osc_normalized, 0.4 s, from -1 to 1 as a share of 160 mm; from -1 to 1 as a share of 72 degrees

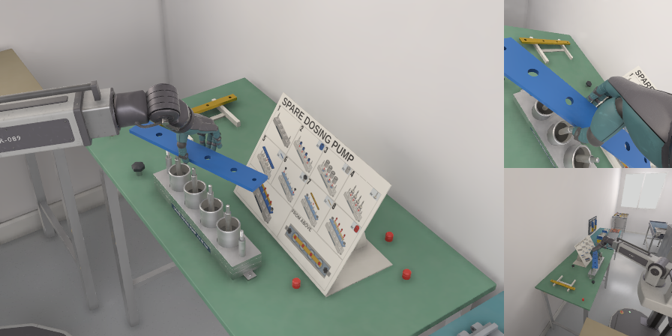R 620 -140 190, -1 -1 -100, 90 43 -1, 52, tips 17 13 122, 20 80 123, 4 80 123, -13 80 119, -28 85 105. Base. Camera 86 -1389 1220, 38 68 -63, 87 -49 -1

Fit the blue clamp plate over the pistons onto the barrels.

[-0.043, -0.226, -0.050, 0.003, 0.002, -0.201, 0.21, 0.000, 0.000, 0.000, 0.000, 0.000, 0.000, 0.000, 0.000, 0.000, 0.000, 0.000, 0.000, 0.000, 0.000, 0.000, 0.000, 0.000, 0.000]
